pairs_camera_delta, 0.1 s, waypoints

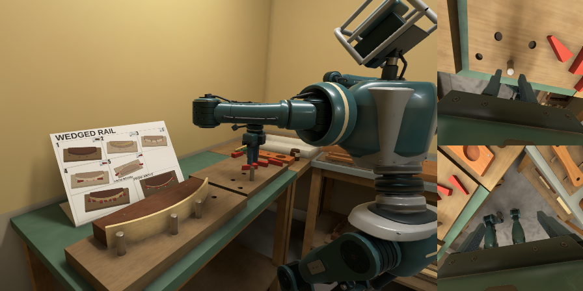R 508 -102 1130, -2 97 26, 94 -7 33, 110. L 142 62 995, -2 96 26, 59 -20 78, 36. Base. Camera 437, 2 -97 -26

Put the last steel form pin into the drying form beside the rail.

R: position x=+0 y=+0 z=+0 | L: position x=+0 y=+10 z=+3 rotation rx=+0.4 ry=-0.4 rz=+0.4 | base forward=+0 left=+0 turn_left=+0.0
